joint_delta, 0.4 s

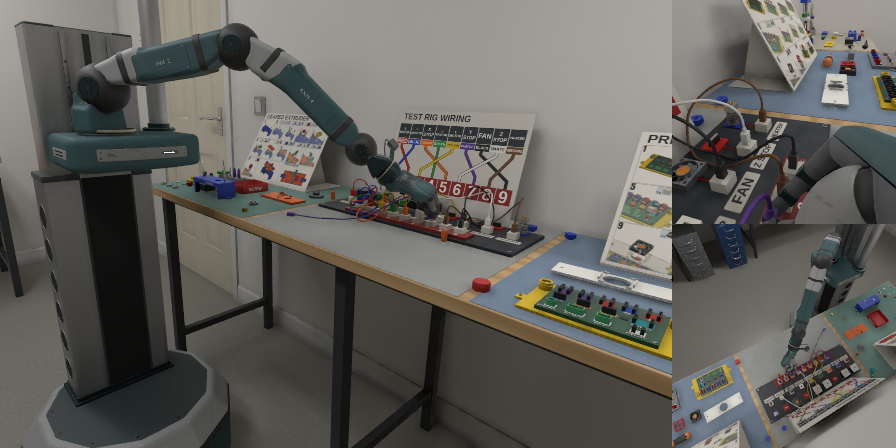R joints -40 67 66 -4 58, 641 535 53, -1 66 -75, 100 -4 -5, 0, tips 15 37 124, 16 59 126, 6 45 64. Torso joints 642. Base. Camera 1165 -339 297, -67 69 -27, 71 70 3

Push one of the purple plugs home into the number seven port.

R499502499501500499t501514495i502487495m500500500 B500500500
